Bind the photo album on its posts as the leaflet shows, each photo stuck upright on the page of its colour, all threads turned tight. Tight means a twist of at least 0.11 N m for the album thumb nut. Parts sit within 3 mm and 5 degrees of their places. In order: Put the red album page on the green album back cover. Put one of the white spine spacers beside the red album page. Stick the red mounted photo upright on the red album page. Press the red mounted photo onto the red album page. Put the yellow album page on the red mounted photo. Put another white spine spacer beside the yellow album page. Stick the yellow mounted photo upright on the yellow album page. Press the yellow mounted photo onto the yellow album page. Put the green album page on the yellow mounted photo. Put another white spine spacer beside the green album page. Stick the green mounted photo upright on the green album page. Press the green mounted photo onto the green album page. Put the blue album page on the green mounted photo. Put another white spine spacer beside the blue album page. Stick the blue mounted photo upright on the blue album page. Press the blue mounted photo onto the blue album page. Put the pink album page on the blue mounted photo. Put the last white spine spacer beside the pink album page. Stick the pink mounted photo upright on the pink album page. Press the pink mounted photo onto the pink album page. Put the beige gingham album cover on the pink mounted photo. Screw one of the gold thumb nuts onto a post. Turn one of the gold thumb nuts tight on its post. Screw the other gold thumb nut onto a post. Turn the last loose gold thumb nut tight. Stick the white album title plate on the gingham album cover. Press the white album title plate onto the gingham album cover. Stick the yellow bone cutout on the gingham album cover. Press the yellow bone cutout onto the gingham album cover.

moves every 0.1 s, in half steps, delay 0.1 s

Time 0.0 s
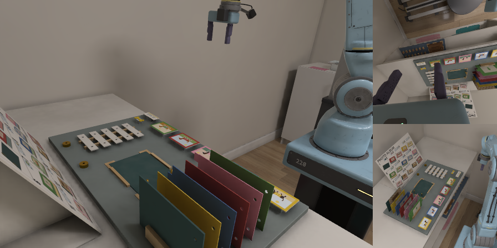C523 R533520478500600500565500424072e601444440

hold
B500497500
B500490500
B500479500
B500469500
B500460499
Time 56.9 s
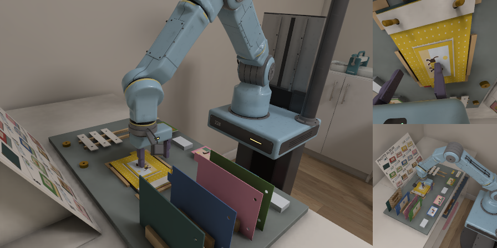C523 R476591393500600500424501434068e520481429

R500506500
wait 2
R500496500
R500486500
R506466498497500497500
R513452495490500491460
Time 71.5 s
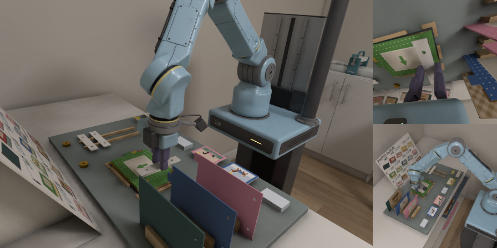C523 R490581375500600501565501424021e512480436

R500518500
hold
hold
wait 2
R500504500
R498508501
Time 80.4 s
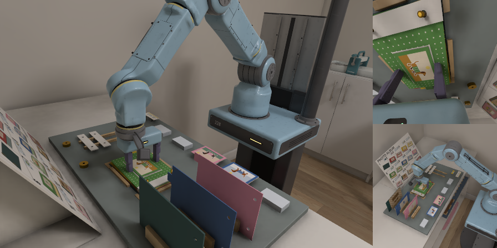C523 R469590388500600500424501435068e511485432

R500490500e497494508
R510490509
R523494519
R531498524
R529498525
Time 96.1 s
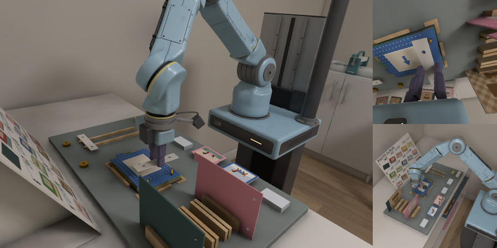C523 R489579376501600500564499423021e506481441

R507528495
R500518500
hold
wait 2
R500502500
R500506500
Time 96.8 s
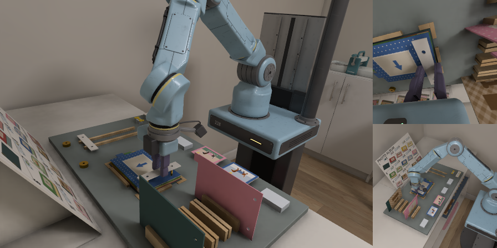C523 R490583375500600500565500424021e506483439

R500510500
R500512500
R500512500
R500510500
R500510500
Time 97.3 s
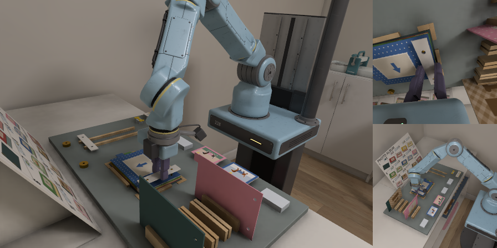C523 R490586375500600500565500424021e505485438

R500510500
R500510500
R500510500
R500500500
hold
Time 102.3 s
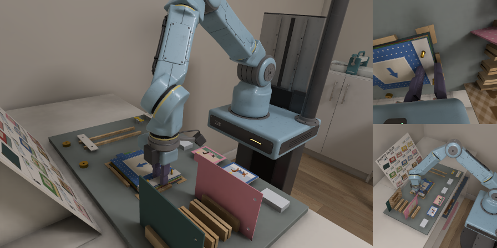C523 R490589375500600500565500424021e505486437

hold
hold
R499496498
R501486497
R506466500498504501500
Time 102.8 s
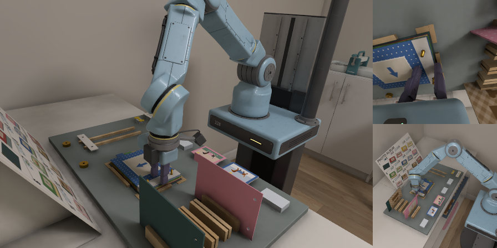C523 R490588375500600500565500424028e505485437

R510444509500512500500
R520442522500528500540
R536464535500548500540
R547484544500560500539
R551496547502564499500
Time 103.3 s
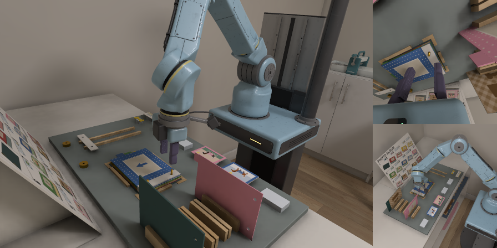C523 R497577382500600499537499407055e514473443

R551500547502564499500
R550500545500564500500
R550500540500564500500e539470510
R552502533499564498500
R556504516501564497500
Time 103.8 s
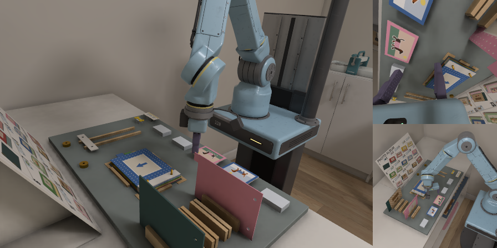C523 R511577393500600499476499403070e526464445

R566506498502566499500
R569510473502564499500
R568514449500558500500
R557520447500546500500
R535526464500528500500
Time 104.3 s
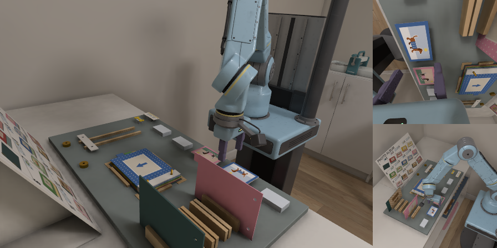C523 R529580385500600500428500430070e540465435

R515520483500512500500
R504510494
R502502499
hold
R500500500
R500510500
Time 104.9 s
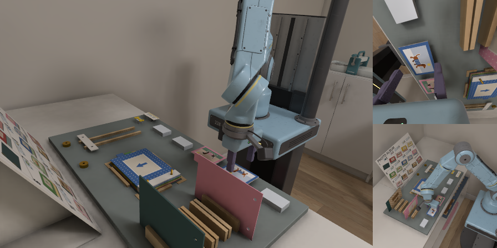C523 R531583383500600500425500434070e542467432

R501526502
R503534503
R503526503
R503512503
hold
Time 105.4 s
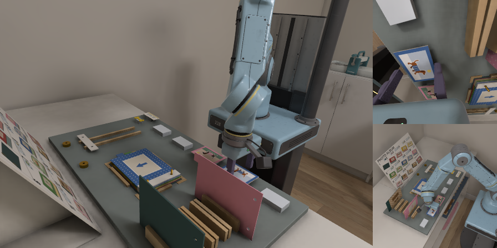C523 R532589384500600500425500434070e541470428

hold
R500500500500500500487
hold
hold
hold
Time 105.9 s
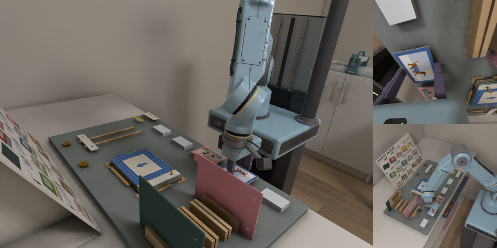C523 R532589384500600500425500434060e541470428

R500500500500500500495
hold
hold
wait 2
R500482500
R497462503
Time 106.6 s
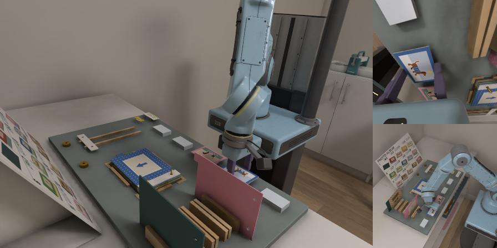C523 R532588384500600500425500434059e541469429

R480450521
R457454539e476468553
R429470554
R406490557
R391500535
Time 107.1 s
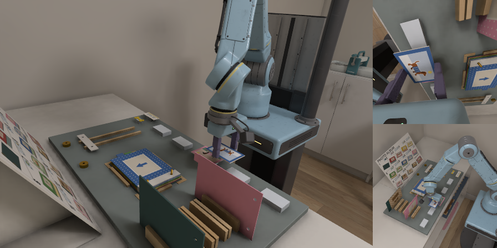C523 R517579395500600500425500434059e534463441

R384502507
R380504485
R383506476
R384506473
R388508473e439550492
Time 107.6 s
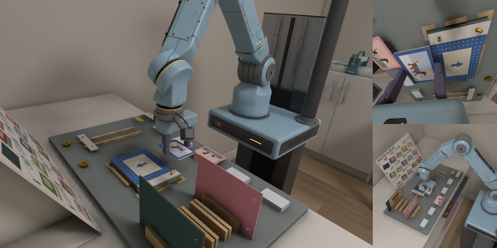C523 R485580391501600501425501434059e517472441

R407514477e445548492
R432520482
R464528491
R486532497
R497520499
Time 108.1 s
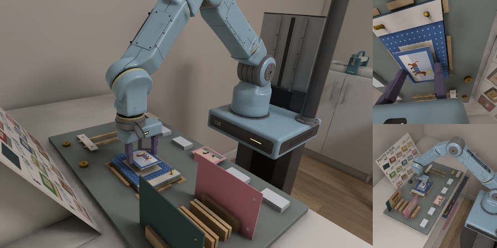C523 R469586388500600500425501434059e507483438

hold
hold
hold
R500510500
R500518500500500500510
R500514500500500500509
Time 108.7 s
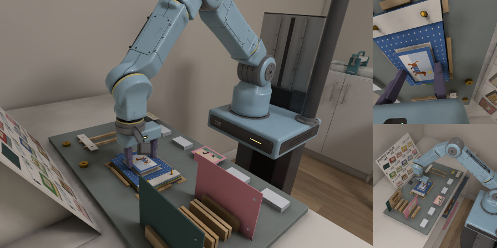C523 R469588388500600500425500434059e506484437

hold
hold
hold
R497494499
R500490500
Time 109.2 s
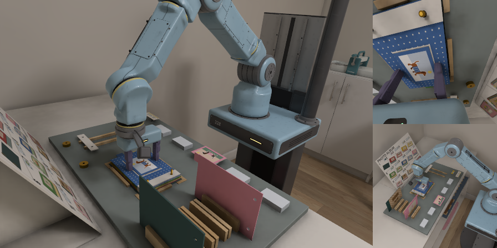C523 R469589388500600500425500434068e506484437

R510492509
R523496519
R529496525
R531496524
R519502516
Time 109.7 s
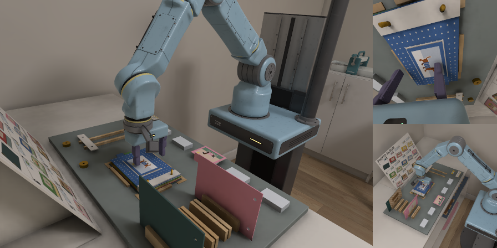C523 R475587392500600500425500434068e510479440

R507508508
R501512502
R500510500
R500506500
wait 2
R500498500
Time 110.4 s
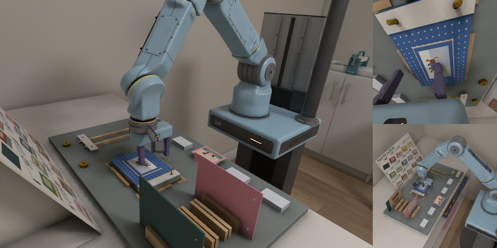C523 R476589393500600500425500434068e510479440

R502486499
R505466496497500497500
R510452492490500491460
R523462482477500479460
R538478472463500467460e446500571
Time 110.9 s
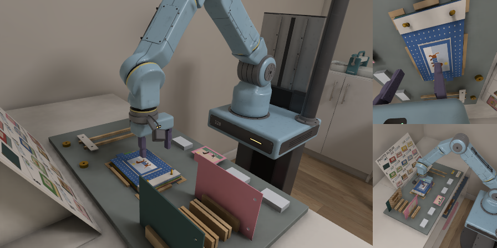C523 R479580391508599491425500434056e508475446

R545488467457500463460
R545490467455500462500
R547492466454500460500
R546490469454500460500
R546488469455500462500
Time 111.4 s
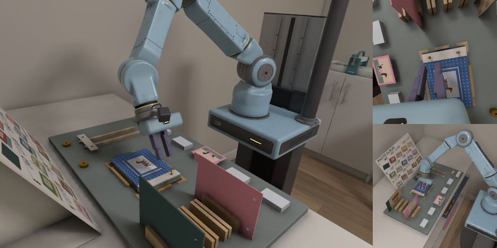C523 R491577382540579454425500434016e489484466

R546488469455500462500e416602574
R540488471457500461500e421618566
R537488474457500463500e434620556
R530490479466500473500e452606541
R520492486477500481500
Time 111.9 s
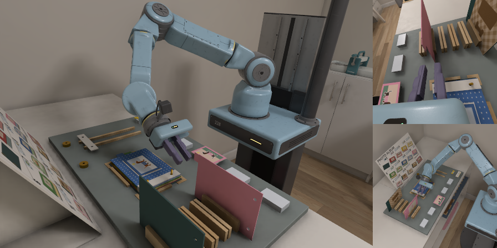C523 R501574375560540431424499435016e471511481

R510496494489500489500
hold
R502500499
hold
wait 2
R512508487
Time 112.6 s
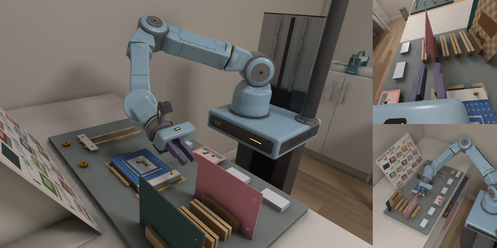C523 R503573374561534429424500435016e470517482

R524514473
R532518466
R532516468
R527512476
R520508486
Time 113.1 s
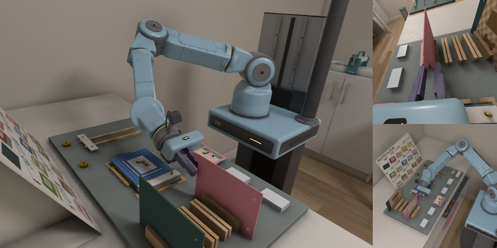C523 R510577367561534429424500435016e470521474

R510504494
hold
hold
R501500502500500500484
hold
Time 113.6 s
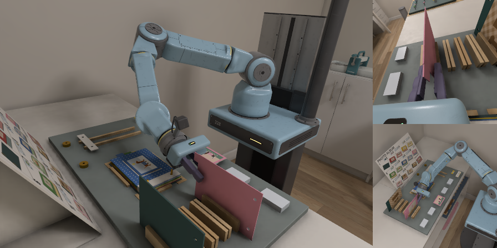C523 R512578366561534429424500435016e470522473

R500500500
hold
hold
hold
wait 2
R495480504
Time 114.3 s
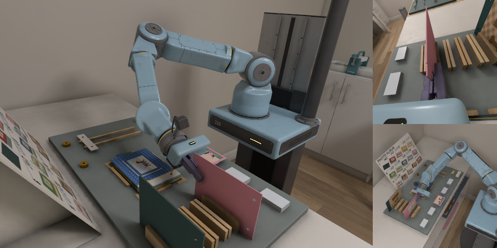C523 R512578366561534429424500435000e470522473

R488460513
R473450530
R457452549
R439466569e499472574
R426482585e497488585
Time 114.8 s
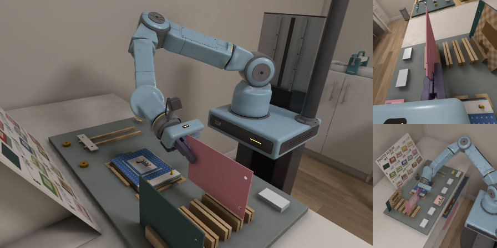C523 R505567374561535429424500435000e471511485

R420492592501500497500e502486581
R423496587505500491500e506482564
R430502569521502477500e507482527
R443508546535502464500e505484491
R459510523541502458500e502492467
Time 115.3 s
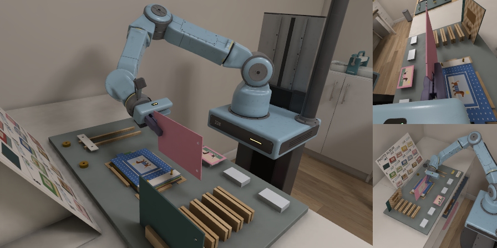C523 R484566396565534432424516437000e472506498

R470512510544504454500e499502455
R474514506544504454500
R475512503544504454500
R475512503542504455500
R475512503542502455500
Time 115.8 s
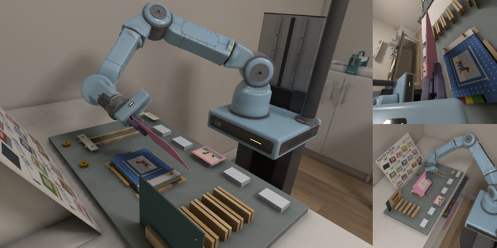C523 R476569399577530443441568457000e472509486

R474510504542504455500
R475510503543504457500e494534468
R475510503543504457500e492542473
R475512503541504458500
R480518504533502465500
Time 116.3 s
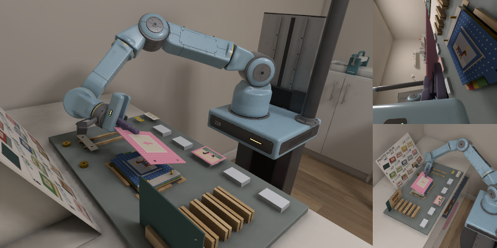C523 R469572400585517451477597494000e470519477

R486526501523502476500
R493532499512502487500
R498530501
R501518502
R500506500
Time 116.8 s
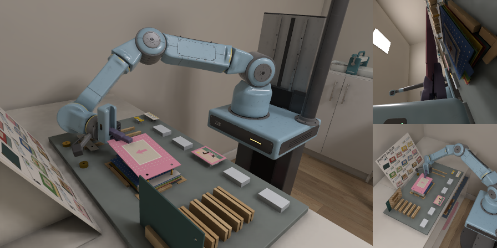C523 R466579401587511452492599509000e469527474

hold
hold
R502502499
R502506499
R501510497
R499510498
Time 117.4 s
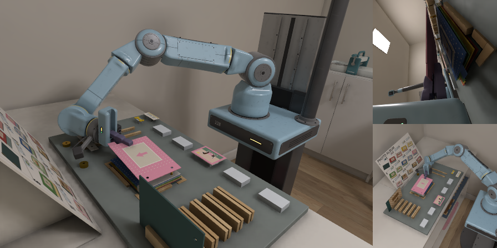C523 R467580400587511452492599509000e469527473

R500508500503500503500
R502506499509500507500
R502502499510500509500
R500500500
hold
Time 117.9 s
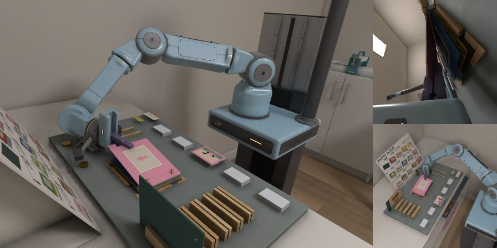C523 R467582400586518453487598514000e470525472

hold
hold
R500500500500500500524
hold
hold
hold
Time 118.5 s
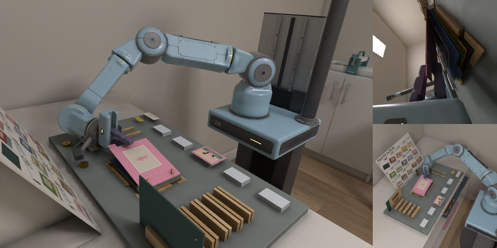C523 R467582400586518453488598514028e470525472

hold
hold
R498502501502500506500
R497506503509498516500
R496510506514498525500
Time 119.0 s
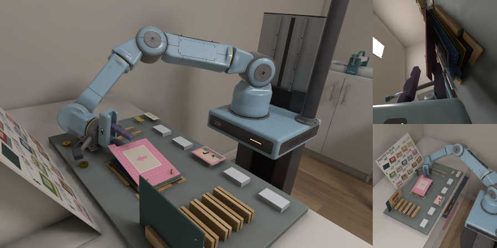C523 R466582401585524454482597517030e470523471

R494512507519498531500
R492514507520498535500
R490512508520496535500e520450486
R487510511520496533500
R484508515519498536500
